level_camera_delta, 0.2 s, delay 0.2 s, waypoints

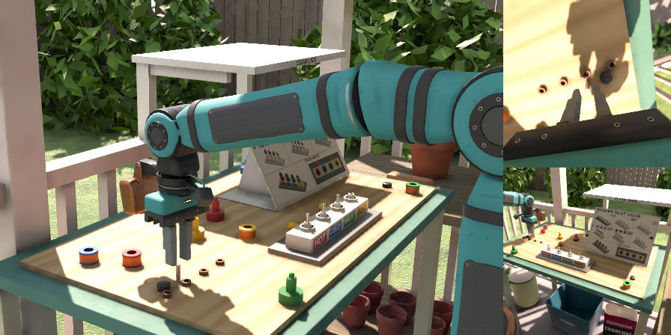R -119 458 1032, 0 100 0, -64 0 -77, 23. Base. Camera 517, 1 27 96, 100 -2 0

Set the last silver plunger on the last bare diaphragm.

R500518500499501500500 B500500500
